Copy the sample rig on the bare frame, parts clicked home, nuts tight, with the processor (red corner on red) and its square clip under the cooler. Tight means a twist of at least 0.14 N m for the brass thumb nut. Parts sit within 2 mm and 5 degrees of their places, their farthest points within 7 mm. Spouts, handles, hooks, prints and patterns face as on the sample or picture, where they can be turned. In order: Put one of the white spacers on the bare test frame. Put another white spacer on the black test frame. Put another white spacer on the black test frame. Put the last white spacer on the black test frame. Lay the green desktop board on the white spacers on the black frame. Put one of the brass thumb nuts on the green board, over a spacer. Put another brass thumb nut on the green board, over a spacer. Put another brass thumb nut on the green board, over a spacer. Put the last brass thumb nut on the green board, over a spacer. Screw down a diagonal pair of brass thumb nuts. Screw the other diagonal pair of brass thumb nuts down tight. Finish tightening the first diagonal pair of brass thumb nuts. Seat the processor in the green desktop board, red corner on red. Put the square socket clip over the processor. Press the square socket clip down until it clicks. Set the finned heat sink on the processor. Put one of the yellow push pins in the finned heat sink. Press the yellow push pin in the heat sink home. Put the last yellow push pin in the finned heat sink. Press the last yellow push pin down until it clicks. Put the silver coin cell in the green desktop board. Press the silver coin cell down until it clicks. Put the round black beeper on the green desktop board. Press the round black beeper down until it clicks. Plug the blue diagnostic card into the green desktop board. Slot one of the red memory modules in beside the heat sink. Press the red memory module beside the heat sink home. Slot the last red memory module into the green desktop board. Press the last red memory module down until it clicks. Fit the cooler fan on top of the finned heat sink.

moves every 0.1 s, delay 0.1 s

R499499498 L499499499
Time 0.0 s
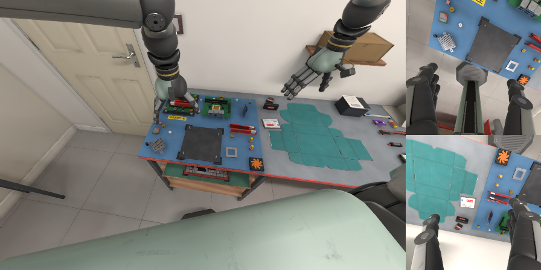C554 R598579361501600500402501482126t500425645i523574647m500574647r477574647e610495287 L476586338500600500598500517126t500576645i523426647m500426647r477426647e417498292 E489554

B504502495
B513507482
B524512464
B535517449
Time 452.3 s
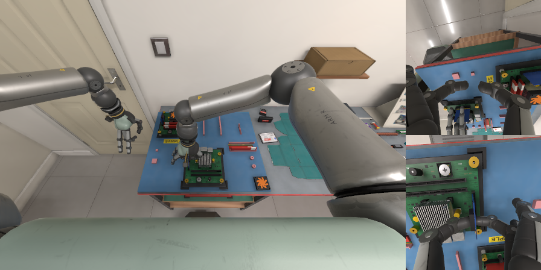C554 R483651325496600499400496500004t500488628i523578645m500509630r477580644e553548323 L417638351517598495527500596016t500518629i523397629m500484631r477399630e374538293 E500554

R501492498
R501495498
hold
hold
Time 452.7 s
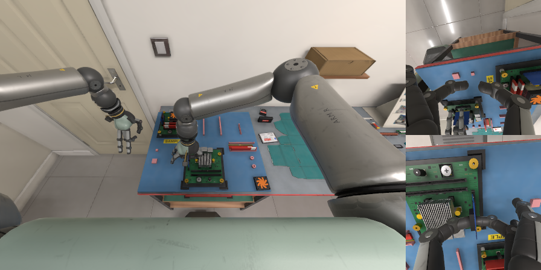C554 R483649325496600499400496500004t500488628i523578645m500509630r477580644e553546323 L417638351517598495527500596016t500518629i523397629m500484631r477399630e374538293 E500554

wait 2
R500500499499500500500
R500500500497500500500
R500501500496500500500
R500501500497500501500
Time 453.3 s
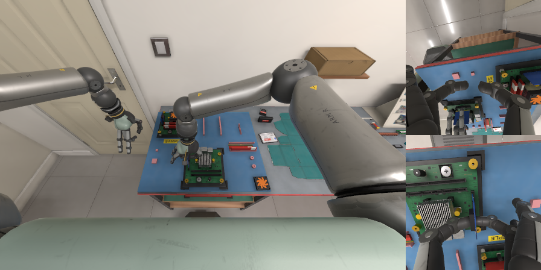C554 R483649325496600496400496500004t500488628i523578645m500509630r477580644e553547323 L417638351517598495527500596016t500518629i523397629m500484631r477399630e374538293 E500554

R501502500
R501502500
R501502500500500500500
R501501500
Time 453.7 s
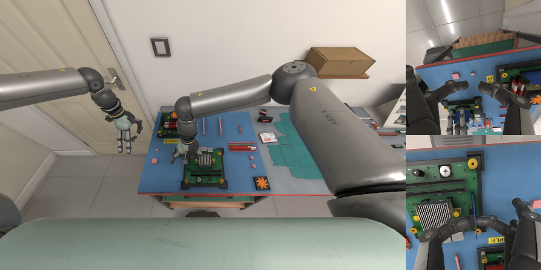C554 R483650325495600494400495501004t500488628i523578645m500509630r477580644e553548323 L417638351517598495527500596016t500518629i523397629m500484631r477399630e374538293 E500554

R501501499502500500500
R501501498504500500500e497496500
R501502497504500500500
R501503497503500500500
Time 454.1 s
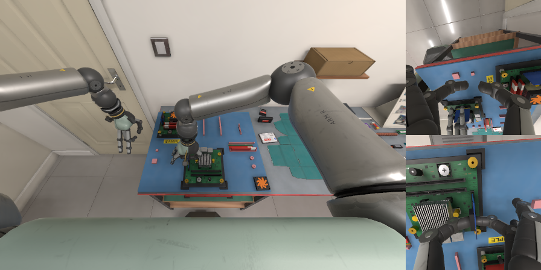C554 R483652325495600497400495500004t500488628i523578645m500509630r477580644e552548323 L417639351517598495527500596016t500518629i523397629m500484631r477399630e374539293 E500554

R501502498502500500500
hold
hold
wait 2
R501502499
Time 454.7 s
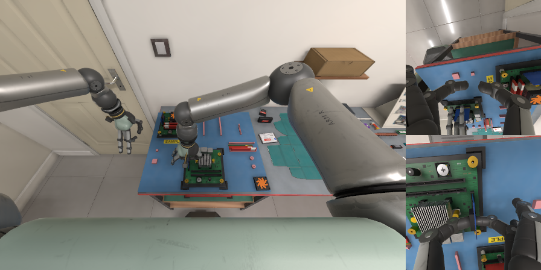C554 R483653325495600499400495500004t500488628i523578645m500509630r477580644e552548323 L417639351517598495527500596016t500518629i523397629m500484631r477399630e374538293 E500554

R501506499
R501508499
R501508499
R501510499
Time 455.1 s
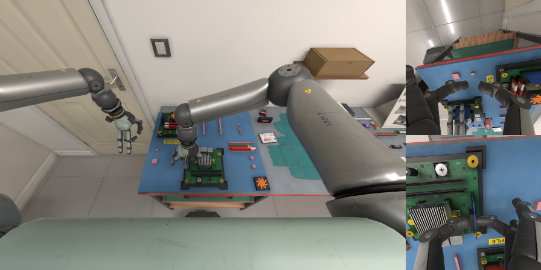C554 R483654325495600499400495500004t500488628i523578645m500509630r477580644e552549323 L417639351517598496527500596016t500518629i523397629m500484631r477399630e374538293 E500554

R501512499t500517489m500473480
R502512499
hold
hold
hold
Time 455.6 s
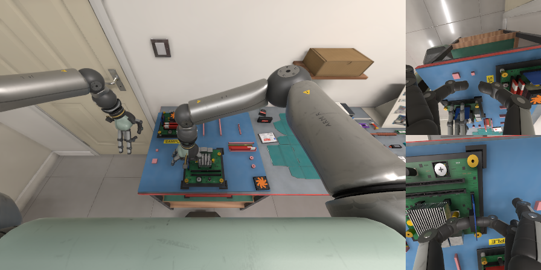C554 R483655326495600500400495500005t500487627i523578645m500510628r477580644e551550324 L417639352517598496527500596016t500518629i523397629m500484631r477399630e374539294 E500554

R502507499
R502502499
R502499499
R502496499
hold
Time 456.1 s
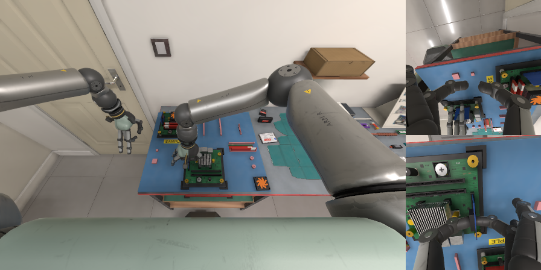C554 R483654325495600499400495500004t500488628i523578645m500509630r477580644e552550323 L417639351517598495527500596016t500518629i523397629m500484631r477399630e375538293 E500554

R501497499
Rt500517487m500473478
hold
Rt500513491m500478484
Rt500505497m500492495 L501499499
Rt500499500m500499500
Rm500501500
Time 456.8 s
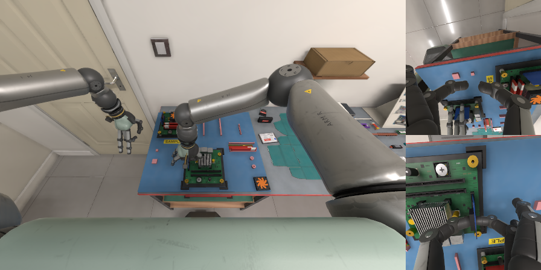C554 R483654325495600499400495500004t500488629i523578645m500509631r477580644e552549323 L417639351517598495527500596016t500518629i523397629m500484631r477399630e374538293 E500554

Rt500499500
Rt500499499m500501499
Rt500497499i500502499m500503499r500501499
Rt500493500i500509496m500507499r500508495
Rt500493499i500513493m500508499r500513492
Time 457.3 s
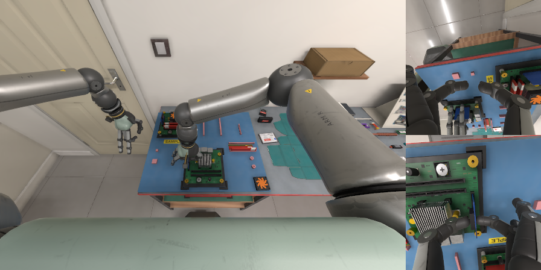C554 R483654325495600499400495500010t500485629i523579644m500512631r477581644e552549323 L417639351517598495527500596016t500518629i523397629m500484631r477399630e374538293 E500554

Rt500496500i500514492m500506500r500515490
Ri500513491m500503500r500514490
Ri500511492r500510492
Ri500509493r500507495
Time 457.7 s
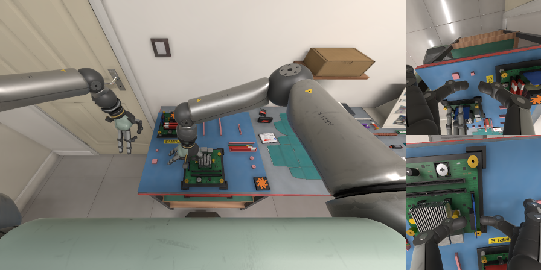C554 R483654325495600499400495500022t500480629i523595635m500519630r477597634e552549323 L417639351517598495527500596016t500518629i523397629m500484631r477399630e374538293 E500554

Rr500504497
R501499499
R501496499
R501492499i500501499r500501499
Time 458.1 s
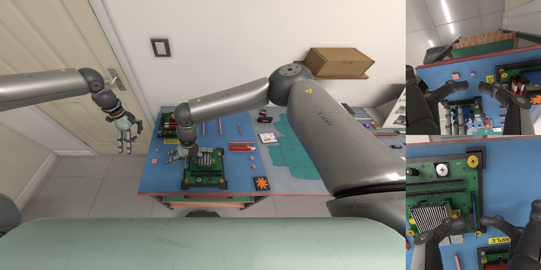C554 R483653325495600499400495500022t500480629i523602630m500519630r477602630e552549323 L417639351517598495527500596016t500518629i523397629m500484631r477399630e374538293 E500554

R502487499
R502483499
R501482499
R500483499
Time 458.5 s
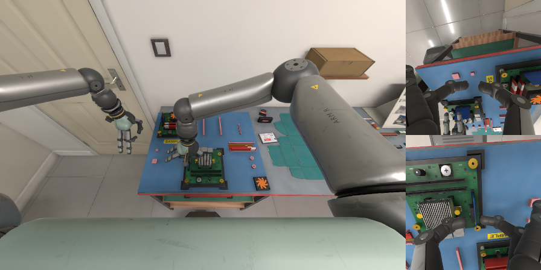C554 R483648325495600499400495500022t500480629i523602629m500519630r477601630e553546323 L417639351517598495527500596016t500518629i523397629m500484631r477399630e374538293 E500554

R501489499
hold
R501499499
hold
hold
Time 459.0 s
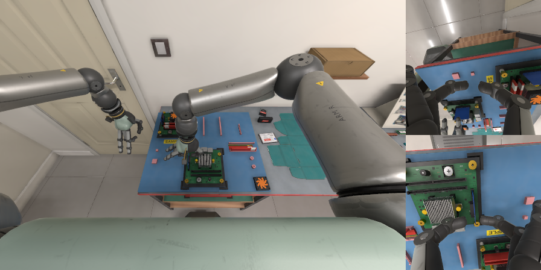C554 R483644325495600499400495500022t500480629i523602629m500519630r477601630e554544323 L417639351517598495527500596016t500518629i523397629m500484631r477399630e374538293 E500554

Rt500494506i500496503m500506506r500498501
Rt500477517i500487510m500523516r500490508
Rt500459518i500478514m500542517r500479513
Rt500454511i500476514m500547509r500481511
Rt500463502
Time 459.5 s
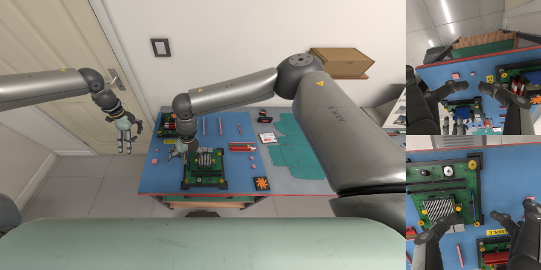C554 R483644325495600499400495500076t500454646i523588640m500548648r477586642e554544323 L417639351517598495527500596016t500518629i523397629m500484631r477399630e374538293 E500554

Rt500478497m500517498r500496501
Ri500496502r500502498
Rm500503500r500504497
R501498499t500500499i500497501m500498500r500499498
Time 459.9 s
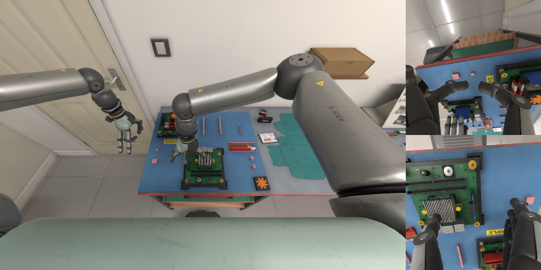C554 R483644325495600499400495500126t500426645i523575646m500573647r477573649e554544323 L417639351517598495527500596016t500518629i523397629m500484631r477399630e374538293 E500554

R503494500500501500500t500504500i500494500m500494500r500495498
R508489501500504500500t500508500i500491500m500490500r500492498
R523491506500515500500t500510500i500489500m500490500r500492498e523495500
R540496512501528500500t500510500i500489500m500489500r500492499e538497499
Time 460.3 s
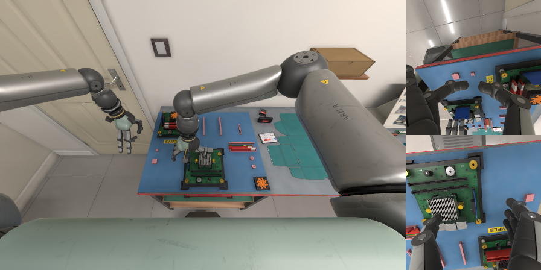C554 R485641326495600499400495505117t500431645i523567647m500566647r477566647e555542323 L417639351517598495527500596016t500518629i523397629m500484631r477399630e375538293 E500554

R555499517501538499500t500508500i500489500m500489500r500491500
R562499519500543499500t500507500i500489500m500489500r500490500
R567500520500546499500t500506500i500489500m500489500r500489500
R565500520500546499500t500506500i500489500m500489500r500489500e552503486
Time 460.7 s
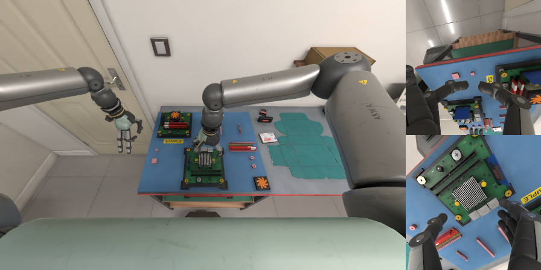C554 R509640333497600503420496559095t500441646i523554647m500553647r477555647e575542321 L417638351517598495527500596016t500518629i523397629m500484631r477399630e374538293 E500554

R565500520500546499500t500507500i500488500m500489500r500489500e546494483
R563500520500545499500t500508499i500488500m500489500r500489500e540491482
R558503518500541499500t500509499i500488500m500489500r500489500e536498482
R551508516500534499500t500510500i500488500m500488500r500489500e528505485
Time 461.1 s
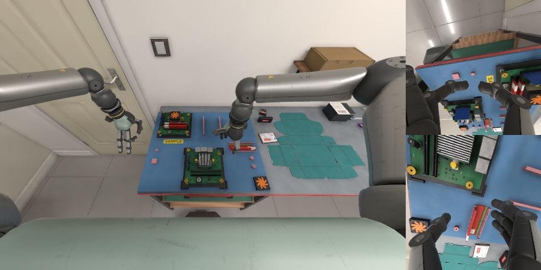C554 R536641342500600504475496597075t500448645i523540647m500540647r477542647e596541313 L417638351517598495527500596016t500518629i523397629m500484631r477399630e374538293 E500554

R533519510500521500500t500510500i500488500m500488500r500488500
R514526504500507500500t500510500i500488500m500488500r500488500
R504524500t500510500i500488500m500488500r500488500
R500514499t500510500i500488500m500488500r500488500e498513502
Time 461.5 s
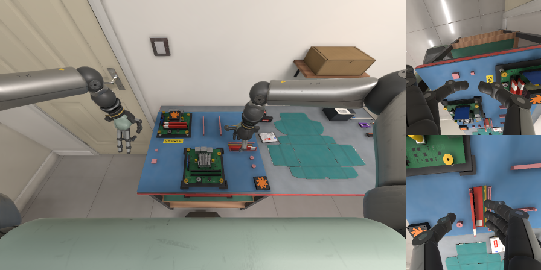C554 R548649346501600503501497600051t500458645i523527647m500527647r477529647e604545309 L417638351517598495527500596016t500518629i523397629m500484631r477399630e373538293 E500554

R499506499t500511500i500494500m500494500r500492500e500509502
R500502499t500512500i500495500m500495500r500494500
Rt500513500r500495500
Rt500513500
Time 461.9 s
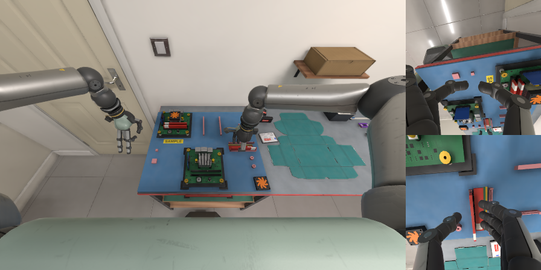C554 R548652346501600503500497600031t500470645i523518647m500518647r477519647e604549309 L417638351517598495527500596016t500518629i523397629m500484631r477399630e374538293 E500554

Rt500504499i500497499m500497499r500496499
Rt500513495i500493497m500493497r500492497
Rt500503500i500500499m500500499r500500499
Rt500504499i500499500m500499500r500499500
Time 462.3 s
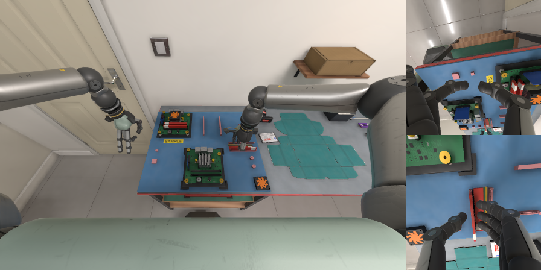C554 R548652346501600503500497600015t500481643i523513645m500513646r477513646e604549309 L417638351517598495527500596016t500518629i523397629m500484631r477399630e374538293 E500554

Rt500509497i500497499m500497499r500497499
Rt500500501i500503501m500502501r500503501
Ri500503501m500503501r500503501
hold
